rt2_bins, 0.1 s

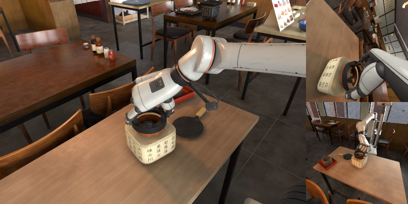R 534 -55 144, 34 -30 -89, 67 75 0, 79, tips 22 -3 177, 22 131 178, 9 64 89, -14 61 80, -31 59 72. Camera 217 389 585, 46 -68 -57, -84 -54 -3

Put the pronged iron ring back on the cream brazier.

0 128 128 124 128 128 128 136 128 128 128 128 128 128 128 128 128 128 128 128 128 128 128
